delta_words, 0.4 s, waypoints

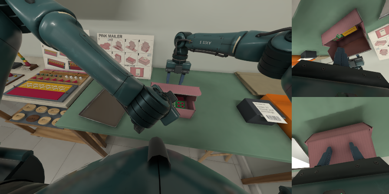R 152 340 432, -4 98 -17, 99 1 -17, 56. L 81 289 247, 37 69 63, -54 -39 74, 0. Base. Head 5 46. Camera 461, 0 72 70, 100 0 0

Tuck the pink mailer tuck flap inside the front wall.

R down 1 near 1 tipaway 0 L right 28 up 36 away 20 tipnear 4 cw 25 tipleft 22 open 1 B500500500
